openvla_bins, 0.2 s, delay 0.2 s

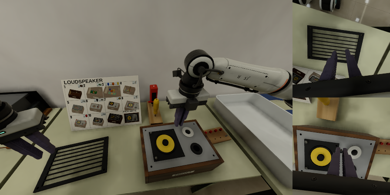R 141 110 426, 1 77 63, 99 -10 10, 8. L -349 187 336, 0 77 63, -86 32 -39, 24. Base. Camera 1308, 0 -77 -63

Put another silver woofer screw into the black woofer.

127 133 132 128 128 128 0 128 128 128 128 128 128 48 128 128 128
